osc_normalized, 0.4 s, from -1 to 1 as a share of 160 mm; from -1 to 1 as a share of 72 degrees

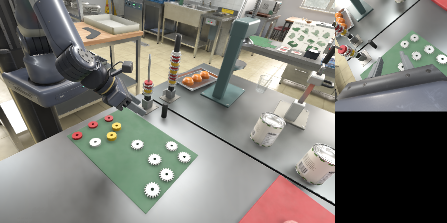R 582 -29 156, 43 56 -71, 79 -61 0, 49. Base. Camera 859 -420 512, -32 73 -61, 87 48 11

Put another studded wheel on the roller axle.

[0.054, -0.121, -0.499, 0.000, 0.000, 0.000, -0.02, 0.000, 0.000, 0.000]
